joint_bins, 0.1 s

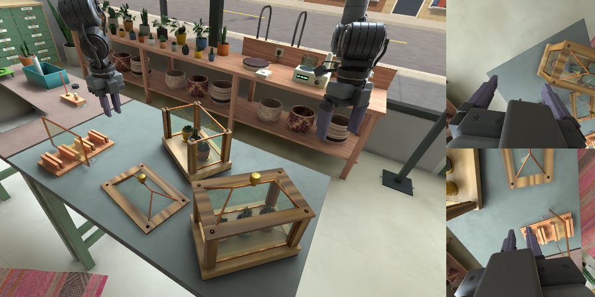R joints 58 82 -118 102 -30 -15 53, 224 -493 195, 0 1 -100, 77 -64 0, 24. L joints -2 8 -21 110 3 -98 40, 421 159 296, 15 6 -99, 35 -94 0, 94. Torso joints 773. Base. Camera 922 -158 607, -79 5 -61, 0 100 8

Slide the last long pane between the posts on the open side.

127 127 130 114 128 140 118 65 128 128 128 128 128 128 128 255 128 128 128 128
